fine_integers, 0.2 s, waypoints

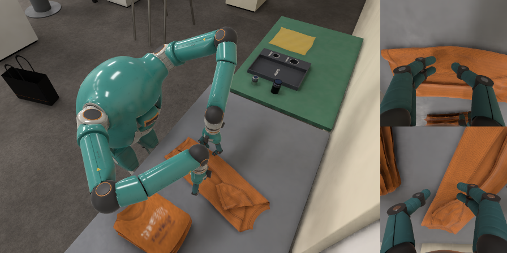R 502 -138 85, 1 6 -100, -24 97 6, 51, tips 0 -35 145, 12 34 147, -12 34 146. L 451 41 59, 1 -2 -100, 99 -17 1, 30, tips 0 24 145, 12 -23 146, -12 -23 147. Base. Camera 710 -526 1000, -34 53 -78, 84 54 0
50236,-13789,8484,-3799,31008,979,5139,0,-3492,14525,1152,3357,14653,-1151,3357,14640,45129,4122,5900,23834,20098,-150,2966,0,2377,14535,1151,-2304,14648,-1152,-2294,14684,0,0,0

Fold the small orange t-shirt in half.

47497,-13047,8484,-6217,30583,1054,5168,0,-3562,14508,1152,3336,14633,-1152,3287,14666,43283,4585,6200,23739,20046,-186,3450,0,2677,14535,1152,-2604,14648,-1151,-2594,14684,-1,1,0
